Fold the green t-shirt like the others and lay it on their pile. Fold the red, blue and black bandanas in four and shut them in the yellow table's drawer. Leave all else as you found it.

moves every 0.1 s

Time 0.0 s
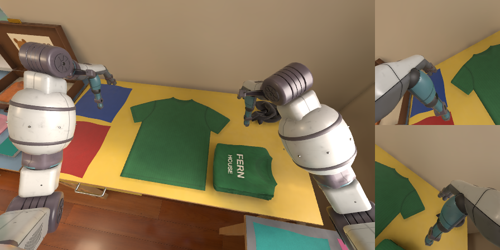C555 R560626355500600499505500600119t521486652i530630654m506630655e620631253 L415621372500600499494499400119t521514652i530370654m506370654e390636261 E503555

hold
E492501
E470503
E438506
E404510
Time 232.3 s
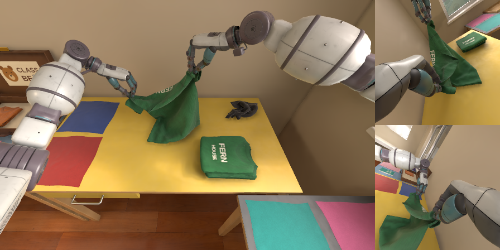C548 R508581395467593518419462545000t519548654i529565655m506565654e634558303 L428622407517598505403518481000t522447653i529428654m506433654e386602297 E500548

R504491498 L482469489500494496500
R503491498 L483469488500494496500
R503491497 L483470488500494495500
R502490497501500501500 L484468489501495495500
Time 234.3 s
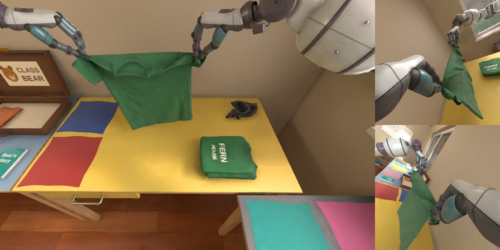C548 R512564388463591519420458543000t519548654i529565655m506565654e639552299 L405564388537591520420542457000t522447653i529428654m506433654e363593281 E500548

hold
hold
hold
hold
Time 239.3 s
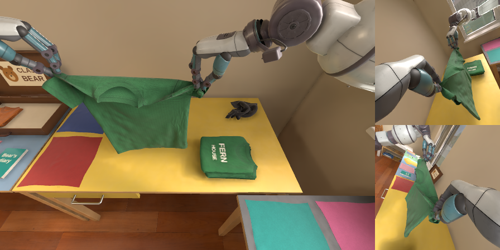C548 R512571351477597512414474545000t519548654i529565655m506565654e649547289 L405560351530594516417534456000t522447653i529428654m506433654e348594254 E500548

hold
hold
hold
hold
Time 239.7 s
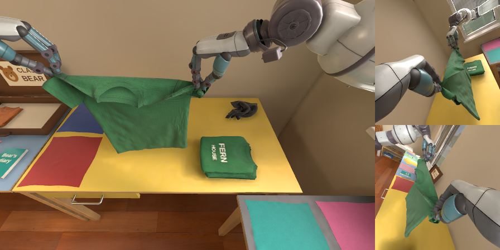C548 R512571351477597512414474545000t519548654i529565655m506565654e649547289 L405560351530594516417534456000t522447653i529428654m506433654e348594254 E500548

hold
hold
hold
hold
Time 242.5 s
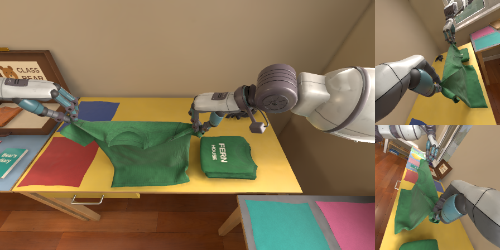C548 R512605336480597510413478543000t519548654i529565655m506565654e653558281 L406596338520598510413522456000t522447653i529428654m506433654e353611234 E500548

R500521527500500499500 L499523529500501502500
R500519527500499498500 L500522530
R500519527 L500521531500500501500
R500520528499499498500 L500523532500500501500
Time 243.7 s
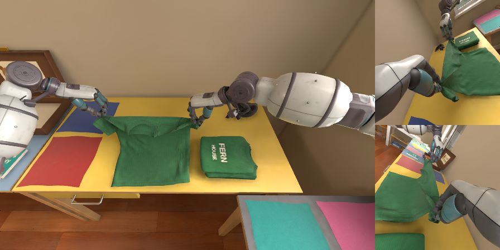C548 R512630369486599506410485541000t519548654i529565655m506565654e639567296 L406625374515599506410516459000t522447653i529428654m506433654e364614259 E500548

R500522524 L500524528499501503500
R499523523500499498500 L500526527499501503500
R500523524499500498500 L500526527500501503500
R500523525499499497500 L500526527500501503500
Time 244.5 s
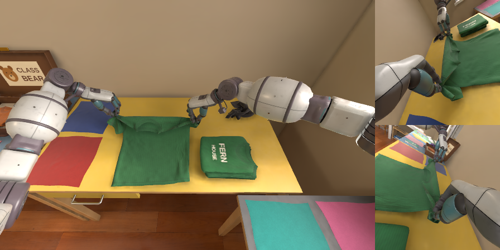C548 R511649388491600503408491538000t519548654i529565655m506565654e625575306 L406646396508600503408509461000t522447653i529428654m506433654e376614277 E500548

R500522523499499497500e479510512 L500525527499501503500
R500523524499499497500e478511512 L500527527499501503500
R500523525499499497500e477510512 L500526528500501503500
R500523525500499497500e475509512 L500526529500501504500
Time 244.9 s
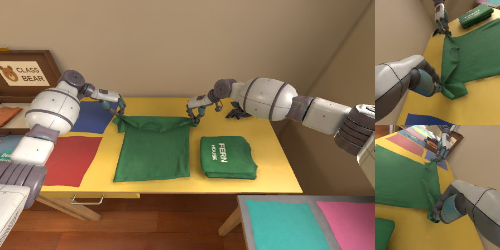C548 R511658398495600501407495536000t519548654i529565655m506565654e616579311 L405657407505600501407505463000t522447653i529428654m506433654e384610289 E500548

R499523525500498497500 L501526528500502504500
R500521524500498497500 L500524527500502504500
R500517518499498497500 L501520521499502503500
R500511512500499497500 L500513514
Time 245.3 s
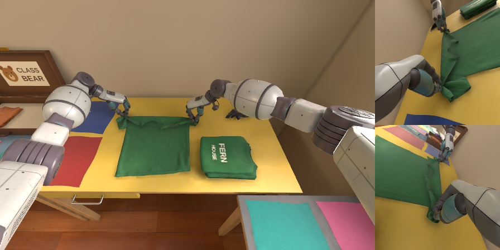C548 R511666406499600499406499534000t519548654i529565655m506565654e605584315 L406667416501600499406501465000t522447653i529428654m506433654e394603302 E500548

R500504506 L500504507
L499501501501500502500
hold
hold
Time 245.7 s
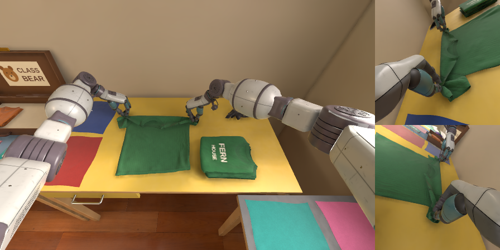C548 R511667407500600500406500534000t519548654i529565655m506565654e603584316 L406667418500600500406500466000t522447653i529428654m506433654e396602304 E500548

L499500501500500500500
hold
hold
hold
hold
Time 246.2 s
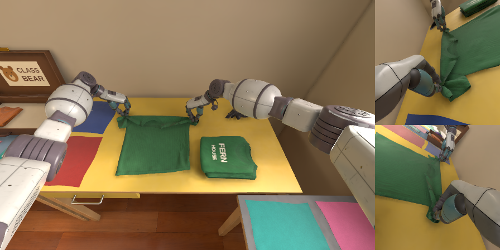C548 R511667407500600500406500534000t519548654i529565655m506565654e603584316 L405667418500600500406500466000t522447653i529428654m506433654e396601304 E500548

R500503501499494498500 L500503499500504502500
R500506501499488496500 L500507499499508504500
R500508502499485495500 L500509500498510505500
R500508501499485495500 L500508500498510505500
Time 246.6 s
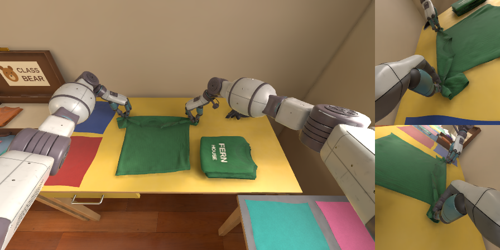C548 R512669408505600500402505518000t519548654i529565655m506565654e598585318 L405670417495600499403495476000t522447653i529428654m506433654e399599307 E500548

R501507501499488495500 L500505500499508504500
R500505500499492496500 L499505499499506503500
R501505500499496498500
hold
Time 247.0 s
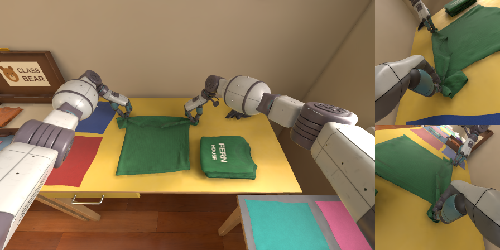C548 R511670408508600500401508508000t519548653i529565655m506565654e592585321 L405670418492600498402492482000t522447653i529428654m506434654e402595312 E500548

Rt507536484
hold
L499504500500500501500
hold
hold
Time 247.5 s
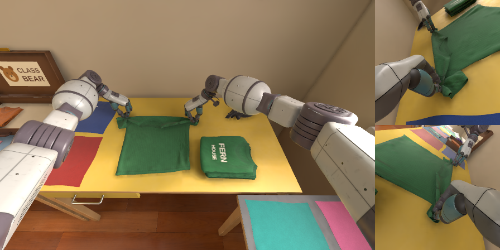C548 R511669408508600499401508508000t519548654i529565655m506565654e592585321 L405670417492600499402492483000t522447653i529428654m506434654e402595312 E500548

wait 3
R503505500t506530487i500480491m500493496 L498505500t503474488i500516494m500507496
R504505500t504505497i501504500m500511500 L496505500t501500497i500497499m499489500
R505505501t503476500i502524501m500531501 L495504499t500526501i500477501m499473501
R505505501t504467501i503536499m501535500 L495504499t500537502i500471501m500468501
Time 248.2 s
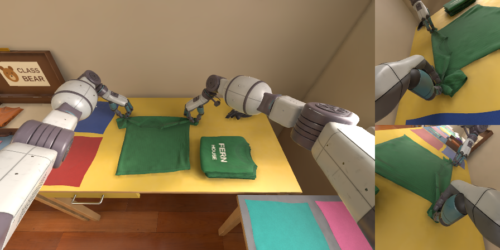C548 R513669408508600499401508508021t521538653i529575655m506584655e593585320 L404670417492600498402491483023t522460653i529418654m505415655e402595312 E500548

R504505500t501464500i502536498m501529499 L496503500t499538501i500469500m500477500
R503505499t500482499i501531497m501521498e503497501 L498504500t499520499i500475499m500487499
R503505500i501522497m500513499e502497501 L498505501i501481499
R503505500t500499500i501515499m500508500 L497505501i501488500
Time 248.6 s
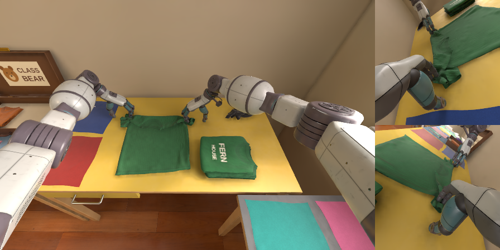C548 R514669408507600499401507508077t521512653i530611652m506609652e595584320 L402669417492600499402492483073t521487653i530391653m506397654e401594311 E500548

R502504500i500507500m500504501 L497504500
R503504500i500501501m500501502 L498504500i500496500
R503504500i500498501m499499502 L498504500i500499500
R504504500i500495502m499498502 L497504500i500502501
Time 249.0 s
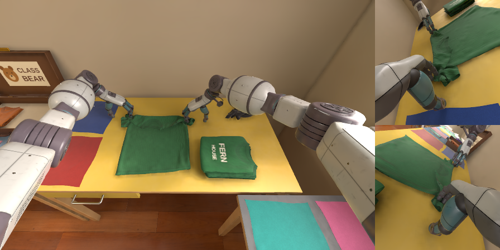C548 R515669408507600500401507508079t521512653i530613653m506611654e596584320 L401669417492600499402492483076t521488653i530387653m505396654e401594312 E500548

R504504500i500494502m499496502 L497504500i500504501
R505504501i500493501m500494501 L496504500i500507501
R505505500i500493501m500494501 L496504500i500509501
R505505500i500494501m500494501 L496504499i500509501
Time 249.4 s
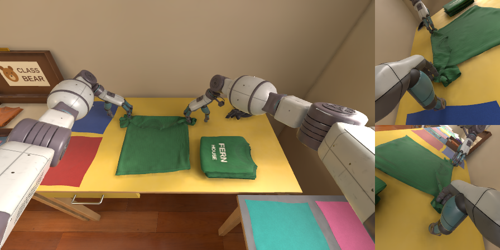C548 R517669408507600500401507508073t521512653i530606655m505606655e597584319 L400669417492600499402492483073t521488653i530391654m505396654e400593312 E500548

R504504500i499495501 L496504499i500508501
R504504500i499495500m500496500 L496504499i500507500
R504504500 L496504500i500506500
R504504500 L496504500i500505500
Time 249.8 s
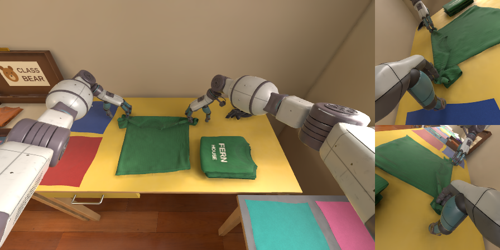C548 R518669407507600500401507508069t521512653i529602655m505602655e598584319 L399669416492600499402492483071t521488653i530397655m505396654e400593311 E500548

R504504500 L495503500
R504504500m501500500 L495503499
R505503500i501499500 L495503499
R505503500m501500500 L496503499
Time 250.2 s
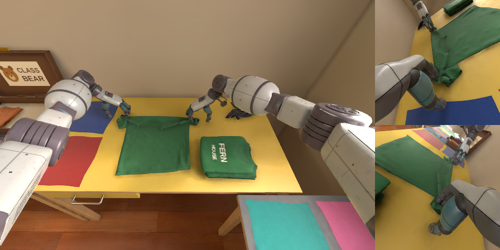C548 R520669407507600499401507508069t522513653i530603655m506603654e598584318 L397669416492600499402492483070t521488653i530398655m505396654e400592311 E500548

R505503500 L496503500i500502500
R504503500m500500501 L496503500
R505503500 L495503499
R505503500 L495503499
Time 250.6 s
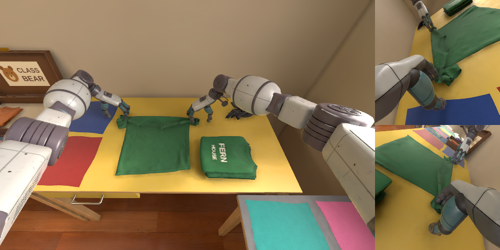C548 R521669407507600500401507508070t522513653i530603655m506604655e599584318 L396669416492600499402492483071t521488653i530396655m505396654e399592312 E500548

Rm499499500
Ri499499500m499498499
hold
Rm500497499 Li500504499
R501503500
Rm500497500
Li500504500
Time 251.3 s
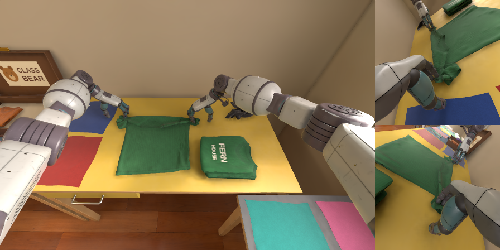C548 R521669407507600499401507508070t522513653i530603655m506604654e600584318 L395669415492600499402492483071t521488653i530397654m505396654e399592311 E500548

R501500500t500499500i500501499m500499500 L499500500
R502483499500501502500t500495500i500505499m500503500 L498483497500501497500
R502464497501500505500t500492500i500510500m500508500e521487495 L498464492501502494500
R496459492501499506500t500490500i500512500m500511500e521485495 L503459481501504494500i500500501
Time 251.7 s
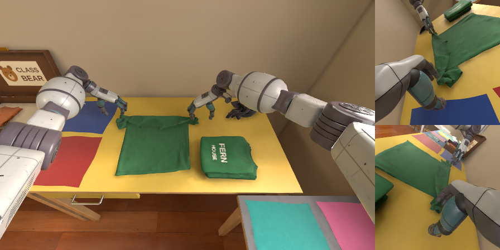C548 R522660406503600500400503508083t521507653i530611654m505609654e604582316 L395660413497600499401497485069t521488653i530400654m505396654e395593308 E500548

R488469487500498505500t500489500i500510500m500511500 L511469467501506496500i500497500
R478484485499497503500 L519483458500506497500i500497500
R470490487t500496500 L526491455499505498500
R464494488500498500500 L532495455499504499500
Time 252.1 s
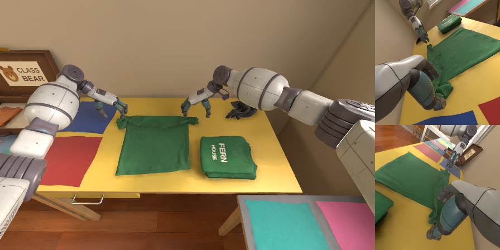C548 R512653401500600500400500505100t521497653i530618654m505618654e606580316 L404653398499600500400499492070t521488653i530397654m505396654e384606292 E500548

R463496489500498500500e486497508 L534496455499503499500
R462497488500498500500e483497509 L536497455499503499500e486523464
R461497489500498500500e482498509 L536498456499503499500
R461499489e481501508 L536499457
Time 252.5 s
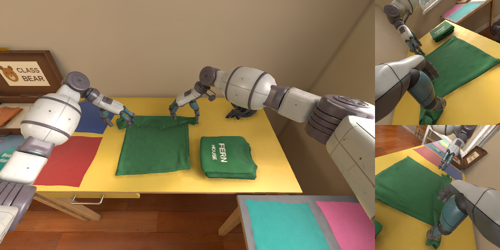C548 R497651396500600500400500502100t521497653i530618654m505618654e600578320 L418652380498600501400498496070t521488653i530397654m505396654e378616277 E500548

R461499490500498500500e480501508 L536500457499502498500
R461499490e479501508 L537500457499502498500
R461500490e478501508 L537500457499503499500
R467500491500499501500e481501506 L531500464499502499500
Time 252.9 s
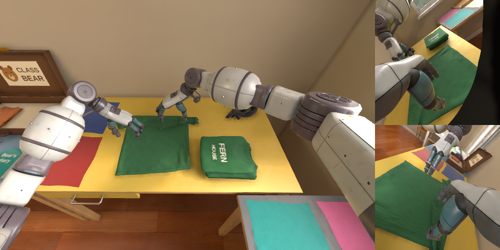C548 R481651392501600500400501500100t521497653i530618654m505618654e591579323 L432651363499600501400499499070t521488653i530397654m505396654e376623265 E500548

R477500494 L522500474
R488500497 L512501485
R495501499500500500500 L506501494
hold
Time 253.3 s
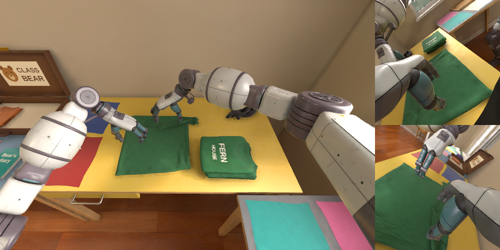C548 R476651391500600500400500500100t521497653i530618654m505618654e587579324 L436651358499600500400499499070t521488653i530397654m505396654e376625261 E500548

hold
hold
R507500487t500503500i500496500m500497500 L496500509502501500500t500502500i500497500m500498500
R514500475t500506500i500492500m500494500 L493500518504501500500t500505500i500494500m500495500
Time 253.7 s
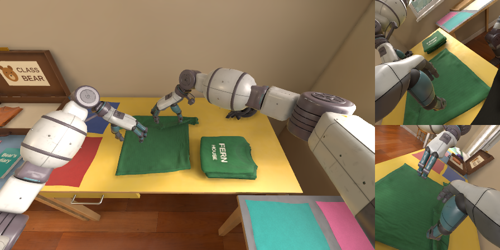C548 R478651388500600500400500500096t521499653i530616654m505616654e589579323 L436651360500600502400500500073t521488653i530395654m505395654e376625261 E500548

R518501468t500509500i500490500m500491500 L492500523505500500500t500509500i500491500m500491500
R515500467t500510500i500489500m500490500e530497489 L494500523505500500500t500511500i500490500m500490500
R513501466t500511500i500489500m500489500e528496489 L494500524506500499500t500510500i500491500m500491500
R510500467t500511500i500489500m500489500e526497489 L494500525507500499500
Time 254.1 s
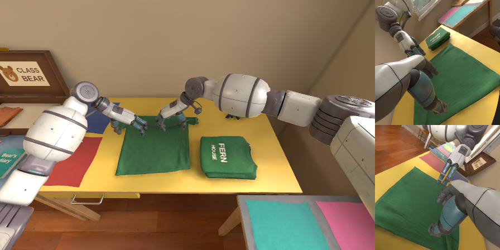C548 R484651375500600501400500500070t521512653i530601654m505603654e602578319 L433651371501600509400501500097t521501653i530383655m505384654e378624266 E500548

R509501466t500510500i500490500m500489500e523499489 L495501524507499500500
R507501465t500510500i500490500m500489500e521499490 L497501523508499500500
R505500465t500509500i500496500m500495500e519498490 L498499522510500500500
R501501465t500508500i500496500m500495500e515500492 L499501519511500500500
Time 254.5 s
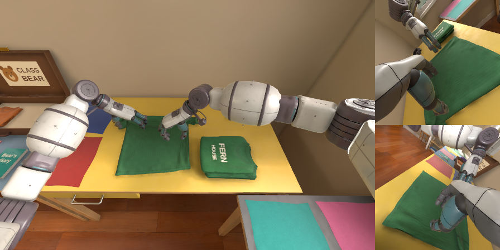C548 R486651360500600500400500500047t521524653i530591654m505592654e610578315 L431652380501598520400501500100t521502653i530382655m505382654e380624269 E500548

R491501471t500503500i500497500m500496500e505501497 L505501514512500499500
R481504476t500503500e494504503 L513505509513500499500
R473505483t500507499i500496500m500498500e484505507 L519506505512500499500
R468507488t500501500i500500501e478506509 L522509502510500499500
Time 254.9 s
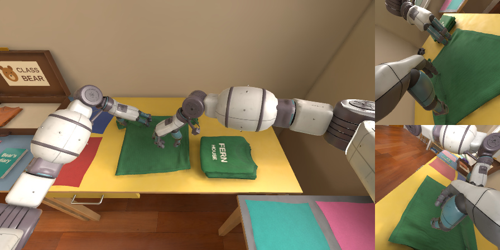C548 R479653351500600500400500500037t522530653i530587654m506588654e610578315 L437653384502593536400503500100t521502653i530382655m505382654e382628266 E500548

R466508491t500504500i500498500m500498500e474507510 L523509502509499499500
R467511492t500498500i500501500m500501500e474509510 L523513501508499499500
R471515494t500498500m500501500e476511507 L522516501509500499500
R476521497e478513504 L519521501509500499500
